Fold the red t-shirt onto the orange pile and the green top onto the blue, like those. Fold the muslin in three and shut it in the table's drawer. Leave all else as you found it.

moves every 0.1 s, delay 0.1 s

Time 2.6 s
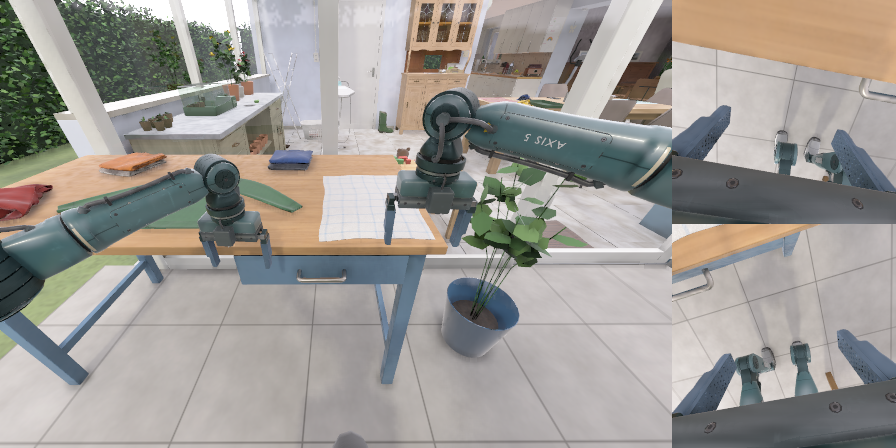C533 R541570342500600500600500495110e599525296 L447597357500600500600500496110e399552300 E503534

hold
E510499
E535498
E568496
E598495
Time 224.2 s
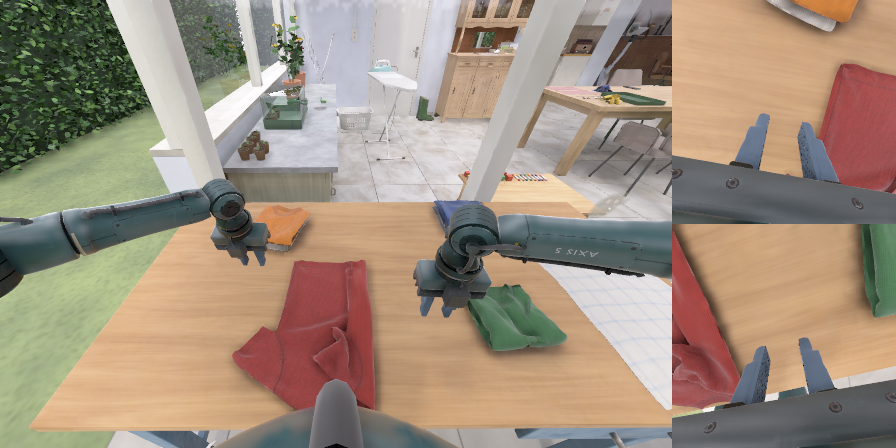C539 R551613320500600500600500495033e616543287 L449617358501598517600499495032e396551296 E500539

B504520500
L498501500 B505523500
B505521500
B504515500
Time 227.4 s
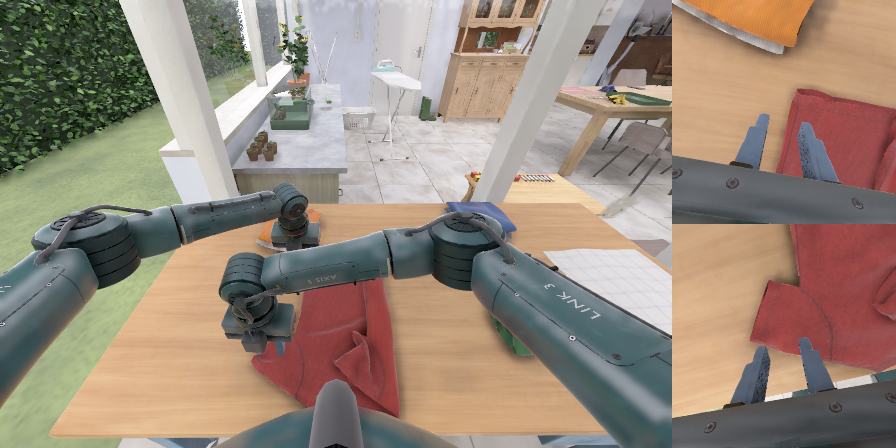C539 R467627308500600500600500495033e539558308 L479627368500599517600500495032e425558309 E500539

R477517501 L513517501e515510501
R486516501 L508517501e511509500
R495514501 L502515500e505507499
R500509500 L500509500
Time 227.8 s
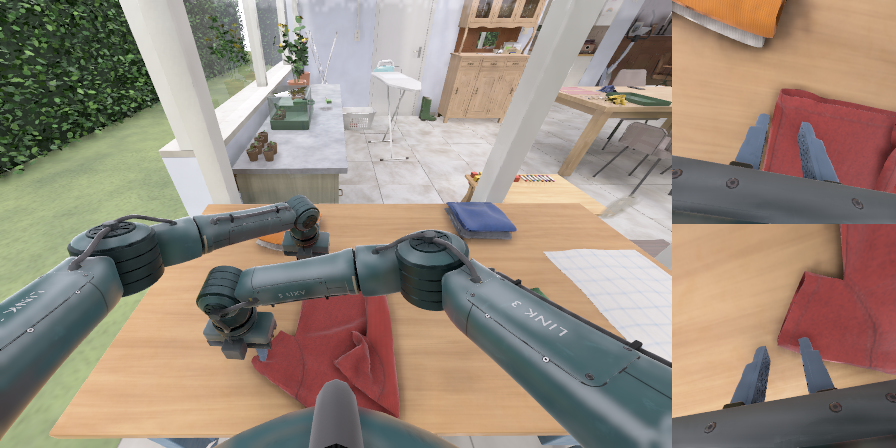C539 R459634309500600500600500495033e532562305 L483635368500599517600500495032e430562309 E500539

hold
hold
R500500500 L500500500
hold
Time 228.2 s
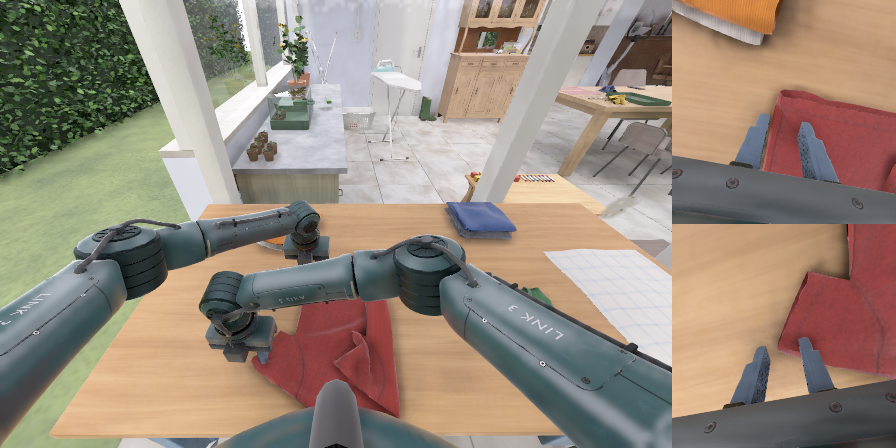C539 R460636309500600500600500495033e532563305 L483636368501599517600500495032e430562309 E500539

R500502500 L499502500
R501504500 L499504500
R501505500 L499504500
R501504500 L500504500
R501504499 L499504500
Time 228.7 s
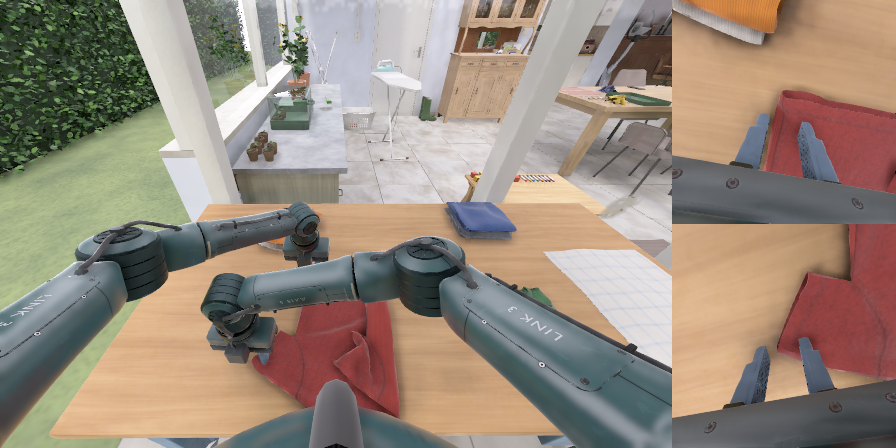C539 R460638309500600500600500495033e532564305 L482637368500599517600500495032e430563309 E500539

R501504499 L499505500
R501505499 L499505500
R501504500 L500504500
L499502500
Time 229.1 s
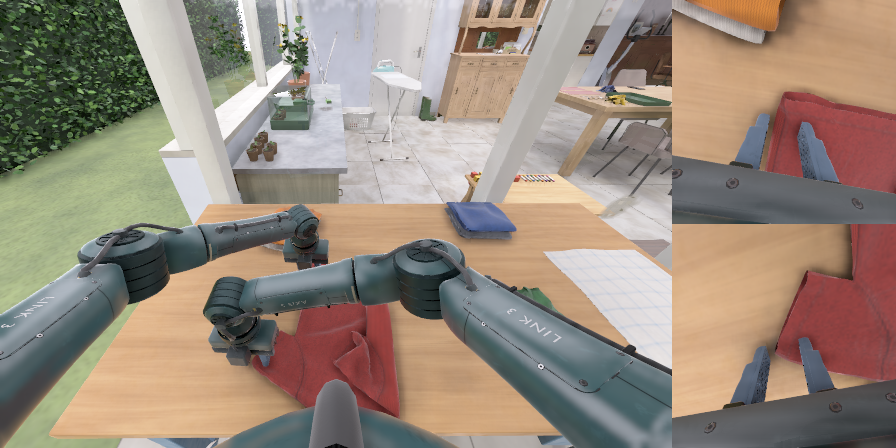C539 R460640308500600500600500495033e532565304 L482639368500599517600500495032e431564308 E500539

R500501500
hold
R500501500
R500501500500500500496 L500501500500500500496
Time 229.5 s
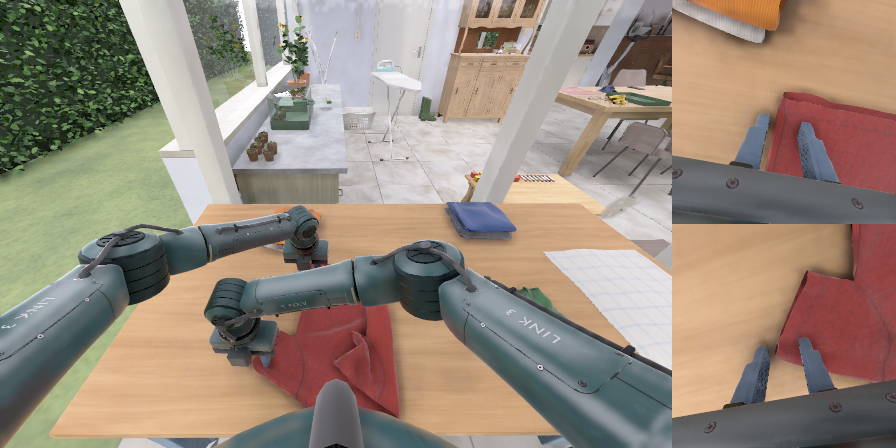C539 R460640308500600500600500495033e532565304 L482640368501598517600500495033e431564308 E500539

R501501500 L501501500
R502501500500500500492 L502501500500500500493
R503501500 L503501500
R503501500500500500494 L503501500500500500494
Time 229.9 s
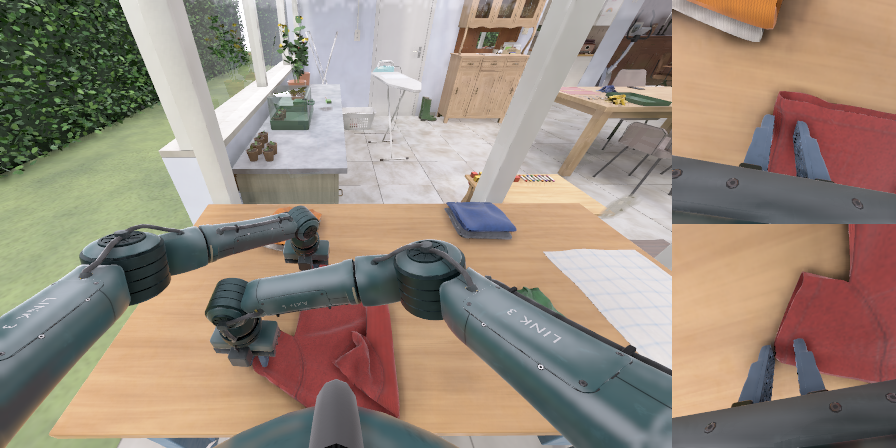C539 R461640308500600500600500495023e533565305 L483640368501598517600500495022e431564309 E500539

R503501500 L503501500
R502501500500500500494 L502501500500500500495
R503501501 L503501500
R503501500500500500497 L503501500500500500496
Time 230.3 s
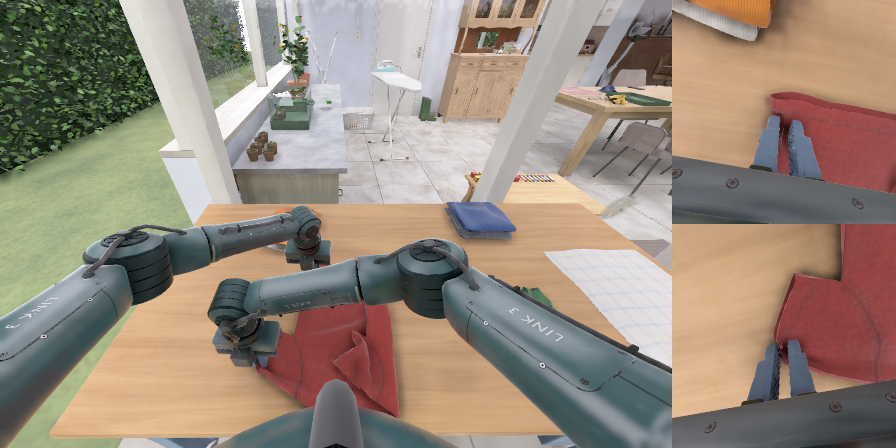C539 R462640308500600500600500495011e534565305 L484640368501598517600500495011e432564309 E500539

R503501500 L503501500
R502501500500500500495 L503501500500500500495
R503501500 L503501500
R503501500 L503501500
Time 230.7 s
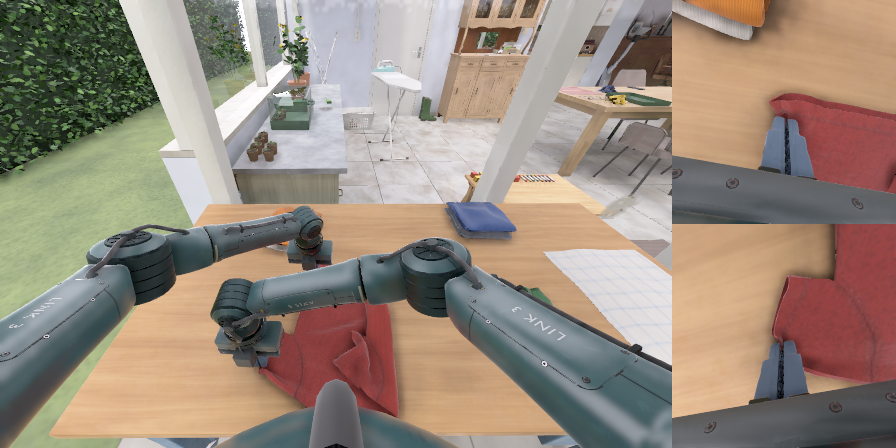C539 R463640308500600500600500495003e535564306 L485640368501598517600500495002e433564309 E500539

hold
hold
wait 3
R503491500500500502500 L501496500501500501500
R506480500500500504500 L502492500501500502500
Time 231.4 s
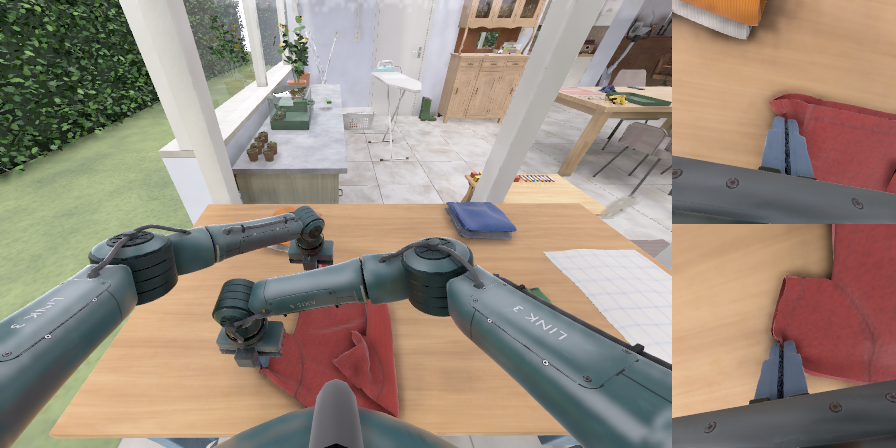C539 R464639308500600500600500495003e537564306 L485640368501598517600500495002e433564309 E500539

R508476500500500504500 L503491500501500503500
R509478500500500504500 L503491500501501503500
R511480499500500504500 L503492500502501503500
R513480499501500504500 L505492500502500503500
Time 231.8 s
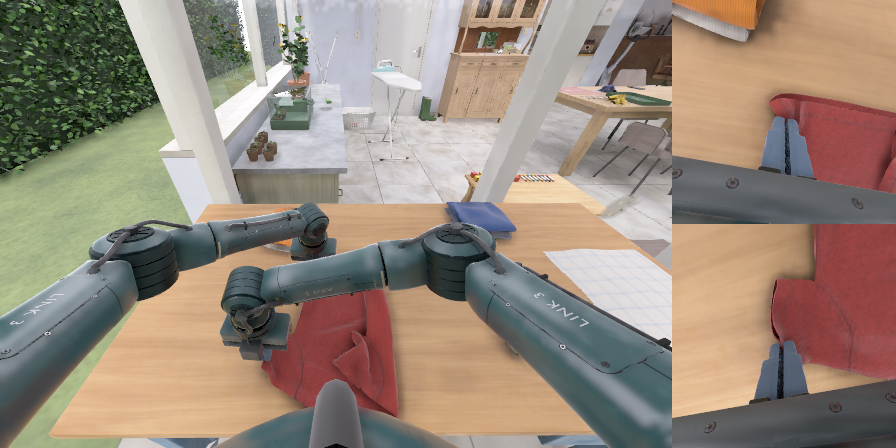C539 R467630308493600501600507495003e545559310 L486636368497598519600504494002e434562310 E500539

R515482499501500504500 L506493500501500503500
R516484499500500504500 L506494500501500503500
R517485499500500505500 L505495500501500503500
R519486499500500505500 L506494500501500503500
